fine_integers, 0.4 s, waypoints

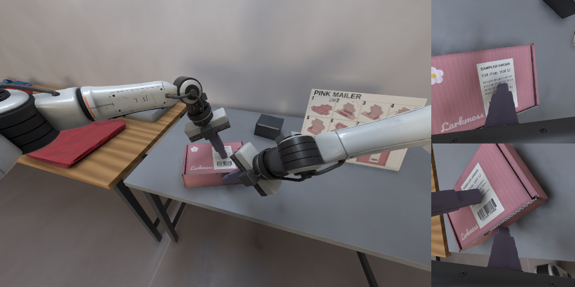R 442 -38 844, 38 44 -81, -51 -63 -59, 0. L 530 -29 871, 6 -39 -92, 8 -92 39, 0. Base. Head 0 40. Camera 154 0 1238, 77 0 -64, 0 -100 0
44165,-3775,84363,-23926,8556,-2986,0,53006,-2937,87111,27378,1303,555,0,0,0,0,-11,6990

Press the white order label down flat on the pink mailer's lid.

44713,-3760,84405,-23871,8574,-3116,0,48756,-3384,87056,26462,1238,-136,0,-4,4,0,-26,6989
